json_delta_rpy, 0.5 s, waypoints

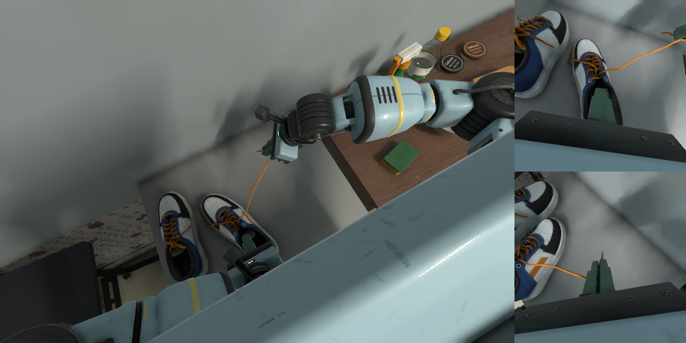R 554 -167 139, 36 38 -85, 73 -68 1, 3. L 398 15 114, 68 -12 -73, -15 -99 2, 0. Base. Camera 307 -37 744, 33 -11 -94, -59 -80 -11

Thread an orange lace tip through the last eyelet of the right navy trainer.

{"right": {"position": {"x": -28.7, "y": -8.9, "z": -6.5}, "rotation": {"roll": -1.6, "pitch": 1.2, "yaw": 21.6}, "grip": 0.05}}
